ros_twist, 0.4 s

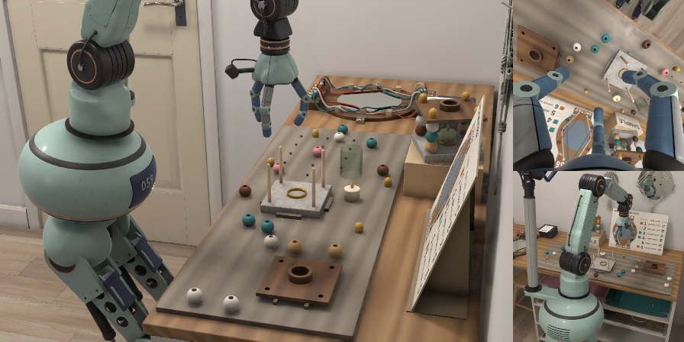R 429 -131 1045, -1 -1 -100, 5 100 -1, 83, tips 0 -55 147, 41 24 147, -41 24 147. Base. Camera 832 -1617 1640, -26 87 -42, 96 27 -3

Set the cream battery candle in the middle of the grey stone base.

twist: {linear: {x: 0.152, y: 0.181, z: -0.013}, angular: {x: 0.00, y: 0.00, z: -0.06}}
gripper: {position: 0.061}
thumb: {thumb_x: 0.000, thumb_y: 0.035, thumb_z: 0.000}
index: {index_x: -0.013, index_y: -0.007, index_z: 0.000}
middle: {middle_x: 0.013, middle_y: -0.007, middle_z: 0.000}
cmd_vel: {linear: {x: 0.000, y: 0.000}, angular: {z: 0.000}}
